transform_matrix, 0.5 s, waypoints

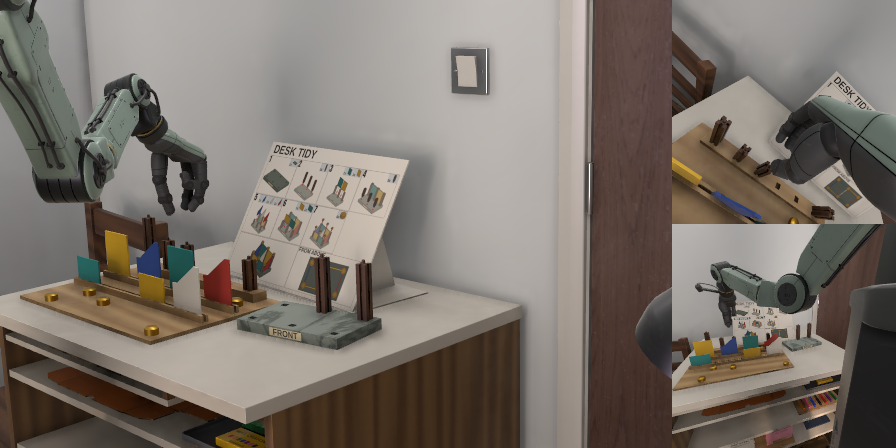R 259 680 168, 0 -1 -100, 71 70 0, 29, tips 19 32 149, 31 81 150, 8 81 150, -14 49 79. Base. Camera 451 -1491 581, 6 98 -21, 100 -6 -4
matrix: -0.705 0.709 0.003 0.259 0.709 0.705 -0.009 0.680 -0.009 -0.004 -1.000 0.168; gripper: 0.029; thumb: 0.019 0.032 0.149; index: 0.031 0.081 0.150; middle: 0.008 0.081 0.150; ring: -0.014 0.049 0.079
base: 0.000 0.000 0.000

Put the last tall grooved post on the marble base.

matrix: -0.680 0.733 -0.002 0.184 0.733 0.680 -0.006 0.766 -0.003 -0.005 -1.000 0.160; index: 0.031 0.080 0.150; middle: 0.008 0.080 0.150; ring: -0.014 0.048 0.079
